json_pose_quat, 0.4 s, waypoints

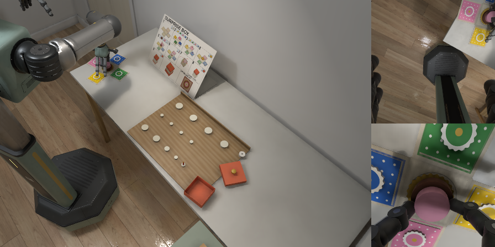R 553 -54 35, 0 0 -100, -96 -27 0, 39, tips 0 -31 145, 23 90 139, 0 26 146, -23 94 137. L 449 184 396, 0 0 -100, 0 -100 0, 126, tips 0 76 145, 23 -74 147, 0 -74 147, -23 -74 147. Base. Camera -424 -1011 1252, 53 23 -82, 42 -91 1
{"right": {"position": [0.553, -0.054, 0.035], "rotation": [0.000, -0.796, 0.605, 0.003], "gripper": 0.039, "thumb": [0.000, -0.031, 0.145], "index": [0.023, 0.090, 0.139], "middle": [0.000, 0.026, 0.146], "ring": [-0.023, 0.094, 0.137]}, "left": {"position": [0.449, 0.184, 0.396], "rotation": [0.000, 1.000, 0.000, -0.001], "gripper": 0.126, "thumb": [0.000, 0.076, 0.145], "index": [0.023, -0.074, 0.147], "middle": [0.000, -0.074, 0.147], "ring": [-0.023, -0.074, 0.147]}, "base": [0.000, 0.000, 0.000]}

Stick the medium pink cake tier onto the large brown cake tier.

{"right": {"position": [0.553, -0.054, 0.036], "gripper": 0.044, "thumb": [0.000, -0.033, 0.145], "middle": [0.000, 0.028, 0.146], "ring": [-0.023, 0.093, 0.138]}, "left": {"rotation": [0.000, 1.000, 0.000, -0.002]}}
